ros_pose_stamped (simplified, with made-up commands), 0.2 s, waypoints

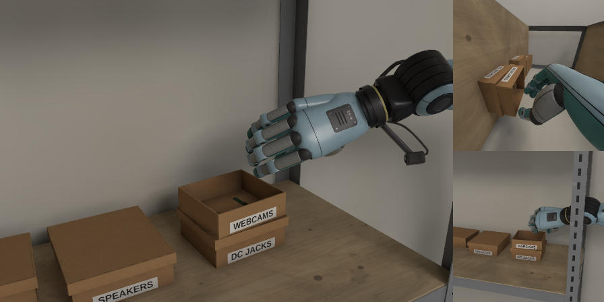R 422 624 1296, 77 29 -57, -29 95 10, 36, tips 18 29 148, 25 83 149, 5 82 149, -15 83 145, -33 86 130. Camera -135 1024 1569, 82 -46 -35, -50 -87 -1
pose: {position: {x: 0.4220, y: 0.6245, z: 1.2958}, orientation: {x: -0.106, y: 0.879, z: 0.113, w: 0.450}}
gripper: {position: 0.0359}
thumb: {thumb_x: 0.0180, thumb_y: 0.0289, thumb_z: 0.1480}
index: {index_x: 0.0248, index_y: 0.0827, index_z: 0.1491}
middle: {middle_x: 0.0049, middle_y: 0.0824, middle_z: 0.1491}
ring: {ring_x: -0.0148, ring_y: 0.0828, ring_z: 0.1447}
little: {little_x: -0.0330, little_y: 0.0856, little_z: 0.1300}

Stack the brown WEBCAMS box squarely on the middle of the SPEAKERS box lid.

pose: {position: {x: 0.4320, y: 0.6266, z: 1.2849}, orientation: {x: -0.106, y: 0.880, z: 0.113, w: 0.450}}
gripper: {position: 0.0261}
thumb: {thumb_x: 0.0180, thumb_y: 0.0341, thumb_z: 0.1480}
index: {index_x: 0.0248, index_y: 0.0774, index_z: 0.1491}
middle: {middle_x: 0.0049, middle_y: 0.0771, middle_z: 0.1491}
ring: {ring_x: -0.0148, ring_y: 0.0775, ring_z: 0.1447}
little: {little_x: -0.0330, little_y: 0.0803, little_z: 0.1300}
